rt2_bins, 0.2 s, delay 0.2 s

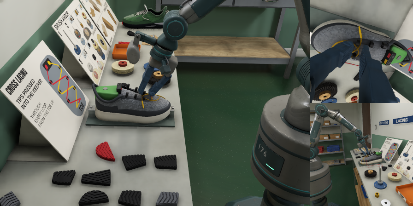R 568 -213 970, 36 -13 -93, 87 -31 38, 18. Base. Camera 849 650 1502, -29 -79 -54, -94 34 2

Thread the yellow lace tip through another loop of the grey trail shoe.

0 128 131 130 113 133 162 221 128 128 128
